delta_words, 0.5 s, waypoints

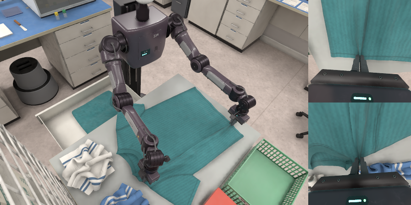R 20 1000 293, -17 98 -12, 55 0 -84, 5. L 553 1004 640, 0 100 0, -54 0 84, 3. Base. Camera 1816, 5 79 61, 100 -7 0

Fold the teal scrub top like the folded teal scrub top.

R up 25 near 1 tipaway 0 open 2 L up 27 ccw 1 close 3 B499501500
